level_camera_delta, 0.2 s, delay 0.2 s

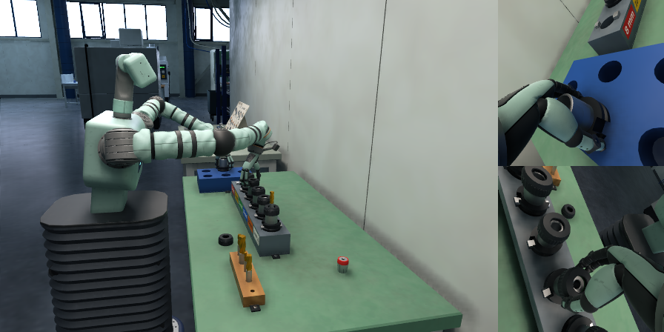R 19 433 1356, 20 97 16, -74 26 -62, 44, tips 12 11 105, 21 68 105, 5 68 104. L -127 489 1773, 0 100 0, -94 0 35, 59, tips 13 0 105, 20 -72 106, 5 -72 106. Camera 576, 0 26 97, 100 -1 0

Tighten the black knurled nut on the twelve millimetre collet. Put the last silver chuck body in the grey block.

R499500500500603500485t504531492i498485498m500485497 L499496500500500500482t504451487i498519497m499518495
